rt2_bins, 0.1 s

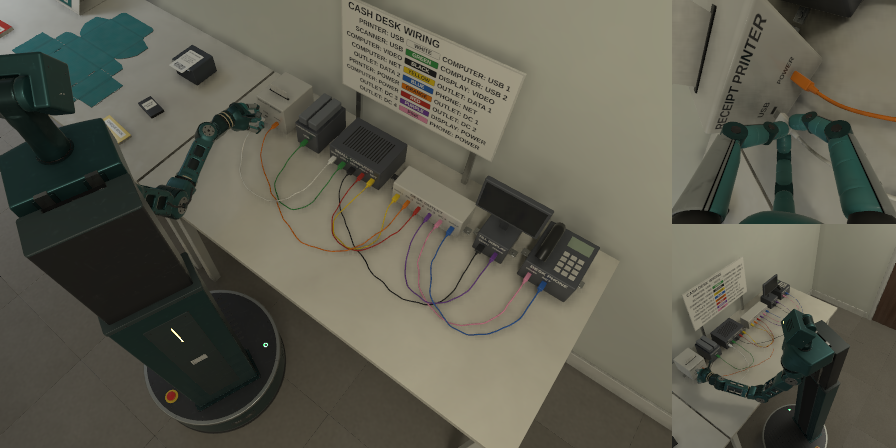R 460 -517 56, 27 -67 -69, -25 64 -72, 6, tips 0 -3 145, 13 8 151, -13 7 151. Base. Camera -752 -179 1292, 47 -25 -85, -50 -87 -3

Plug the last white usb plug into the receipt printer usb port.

0 129 126 128 128 128 128 255 128 128 128 128 128 128 128 128 128 128 128 128
